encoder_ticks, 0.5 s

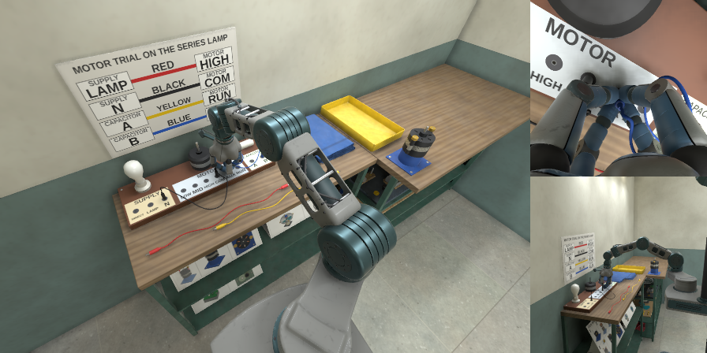R joints 57 -68 57 61 1 54 109, 684 -37 49, 14 1 -99, -15 -99 -3, 4, tips 0 -11 157, 12 0 156, 0 12 157, -11 0 156. Torso joints 583. Base. Camera 9 129 753, 60 -29 -74, -44 -90 0
2696,1271,2692,2744,2063,2667,3286,4,0,-11,157,12,0,156,0,12,157,-11,0,156,583,0,0,2048

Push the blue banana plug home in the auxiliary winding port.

2696,1272,2684,2749,2063,2673,3286,0,0,-4,151,-1,0,147,0,-1,147,1,0,147,582,0,0,2048
